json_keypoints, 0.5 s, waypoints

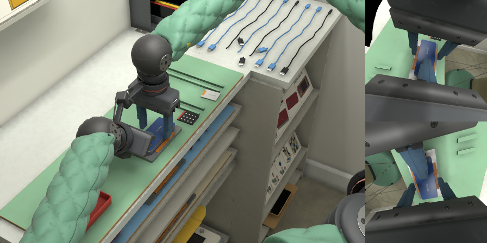R 630 162 48, 0 -1 -100, 98 21 0, 58. L 623 196 48, 16 -78 -60, -98 -20 -1, 0. Camera -62 828 901, 51 -56 -66, -74 -67 0
{"right": {"points": [629.2, 162.3, 167.8, 591.4, 153.5, 47.8, 667.7, 169.6, 47.9]}, "left": {"points": [602.9, 289.4, 120.7, 612.8, 193.7, 48.2, 632.4, 197.7, 48.3]}}

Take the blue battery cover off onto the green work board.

{"right": {"points": [629.6, 161.5, 161.8, 600.6, 155.8, 41.9, 658.4, 167.5, 41.8]}, "left": {"points": [602.2, 288.4, 115.8, 612.8, 193.6, 42.2, 632.3, 197.9, 42.3]}}
